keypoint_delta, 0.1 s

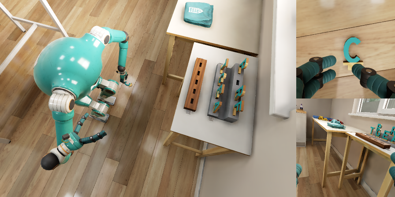R -263 769 179, 70 7 71, 71 -22 -67, 126, tips 0 -75 146, 12 74 147, -12 74 147. L -252 1528 843, 1 100 0, 51 -1 86, 23, tips 0 18 145, 12 -22 147, -12 -22 147. Base. Camera 1647, 0 92 38, 100 0 0

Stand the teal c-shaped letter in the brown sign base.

L503537498500500504499500495t500504501i500501500m500501500 B500500500
